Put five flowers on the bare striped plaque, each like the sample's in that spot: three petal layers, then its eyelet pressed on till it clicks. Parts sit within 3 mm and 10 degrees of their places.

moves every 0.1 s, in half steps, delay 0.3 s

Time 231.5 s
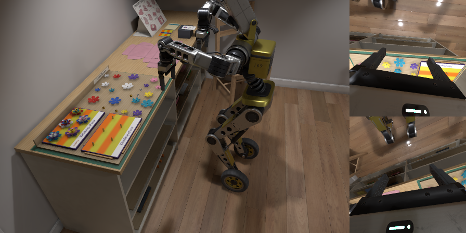C539 R535684627500600500458500409110e555642695 L484690547500600500458500409110e541642503

hold
R500496500 L500496500
R500486500e500486500 L500486500e500486500
R500472500e500470500 L500472500e500472500
R500460500e500460500 L500460500e500460500
R500452500e502456499 L500452500e501456502
R500452500e502458499 L500452500e501456502
R500458500e500460500 L500458500e500460500
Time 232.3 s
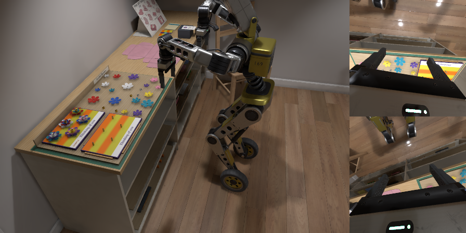C539 R535678627500600500458500409110e555636695 L484684547500600500458500409110e541637503

R500460500e500460500 L500460500e500460500
R500462500e500462500 L500460500e500460500
R500462500e500462500 L500460500e500460500
R500462500e500460500 L500462500e500460500
R500462500e500460500 L500464500e499462498
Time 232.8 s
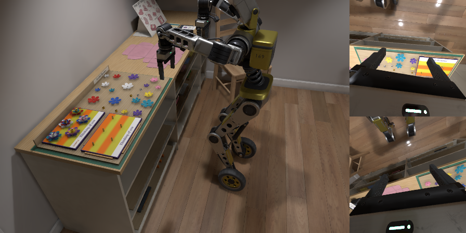C539 R535666627500600500458500409110e556625695 L484672547500600500458500409110e541625503

R500458500e500460500 L500460500e500460500
R500460500e500462500 L500460500e500460500
R500462500e500462500 L500462500e500462500
R500468500e498464501 L500466500e499464498
R500476500e497466502 L500474500e498468497
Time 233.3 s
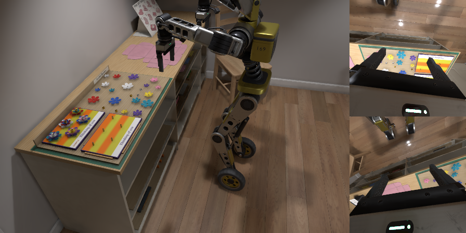C539 R535654627500600500458500409110e556614695 L484659547500600500458500409110e541614503

R500488500 L500488500e499482498
hold
hold
hold
hold
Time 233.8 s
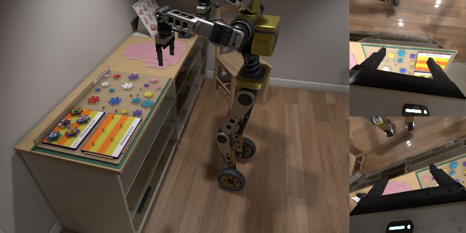C539 R535650627500600500458500409110e555607696 L484655547500600500458500409110e541608503

hold
B500500502
B500500507
B500500513
B501500519
B501500525
B501500531
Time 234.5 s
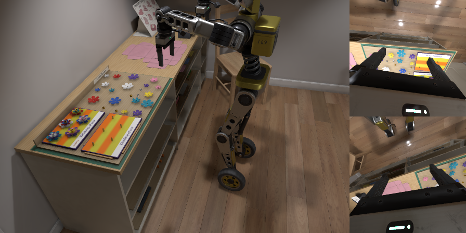C539 R535649626500600500459500409110e554607694 L486655544500600500460500408110e543608502

L502500499 B501500537
B501500542
R500500497 B501500547
B502500552
L500500497 B502500556
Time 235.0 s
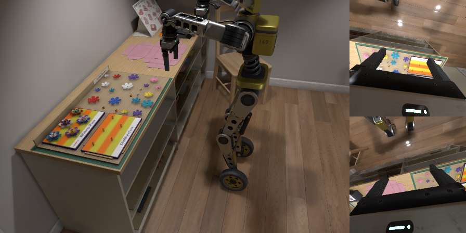C539 R533649619500600500470500405110e543607688 L493655532500600500470500405110e557608495

B502500560
B502500565
B502500569
B502500572
B502501574
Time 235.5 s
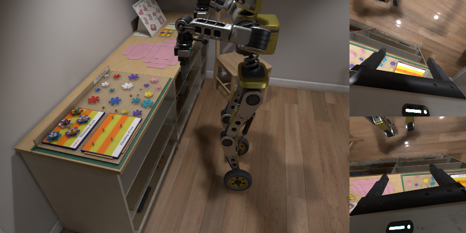C539 R532649604500600500490500400110e526607673 L511655511500600500491500400110e583608488

B502501577
B502500580
B502500582
L501498502 B502500583
B502500583
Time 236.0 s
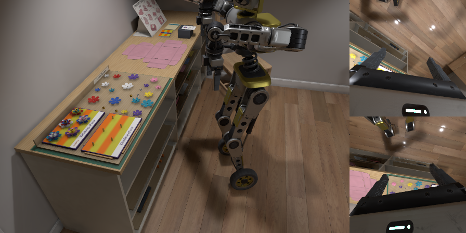C539 R536649582500600500522500402110e510607648 L545655487500600500522500403110e617608488

B503500584
B503500584
B502500584
B502500584
B502500583
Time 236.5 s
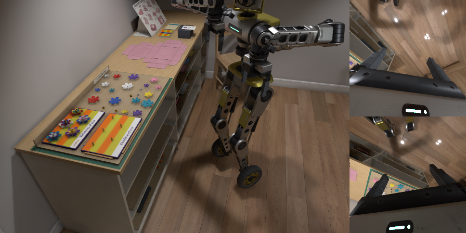C539 R547649563500600500552500414110e501607617 L586655476500600500552500415110e654608499

B503500580
B503501578
B502501576
B502500574
B502500571
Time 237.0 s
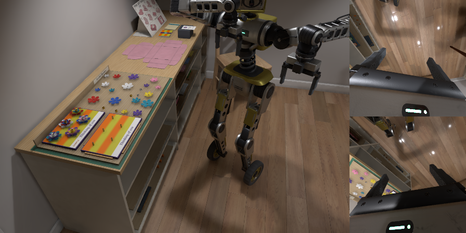C539 R561649549500600500574500432110e503607586 L623655477500600500574500433110e685608521

B502500567
B502500563
B501500558
B501500554
B501500550
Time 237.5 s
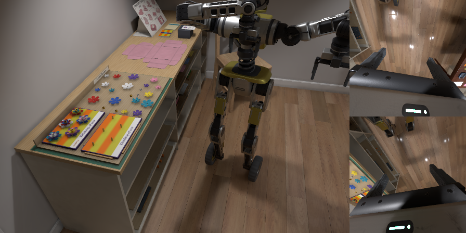C539 R578649541500600500589500455110e512607560 L657655487500600500589500455110e704608546

B502500545
L499500498 B501500539
B501500533
B501500528
B501500523
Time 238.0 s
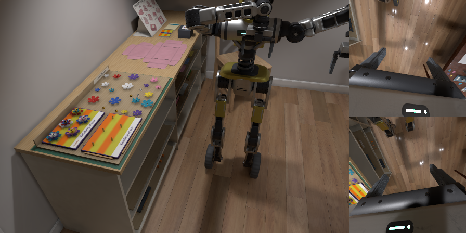C539 R591649538500600500596500473110e522607545 L679655501500600500596500473110e713608566

R499500498 L499502498 B500500517
R497500500 B500500511
L497500500
B504500497
B511500487
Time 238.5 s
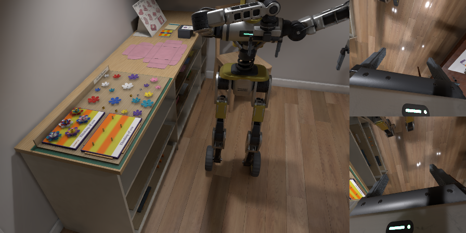C539 R597649537500600500598500482110e527607539 L688655508500600500598500482110e716608574

B521500476
B531499465
B539498455
L496500495 B546498446
R497500500 B553497439
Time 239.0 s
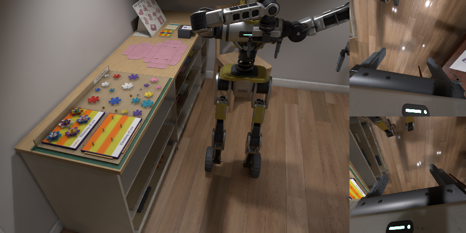C539 R591649529500600500597500476110e520607535 L680655494500600500597500476110e712608558

B559497433
B563496428
B565495424
B567495422
B567495422
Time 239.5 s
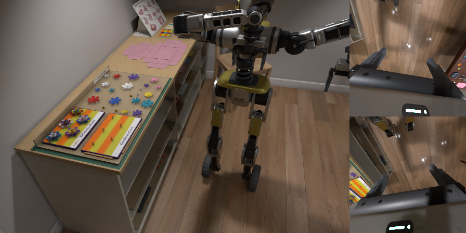C539 R564649504500600500588500453110e497607527 L642655449500600500589500454110e688607504

B567495423
B564495426
B560496430
B555497436
B550497443
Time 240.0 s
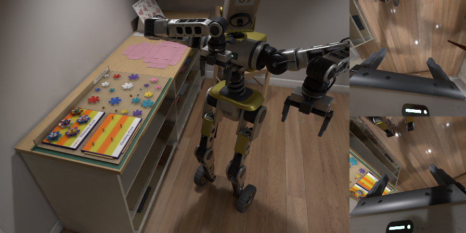C539 R528649485500600500573500431110e466607525 L588655411500600500573500432110e642607447

B543498451
B535499460
B526499469
B516500480
L504498502 B507500491
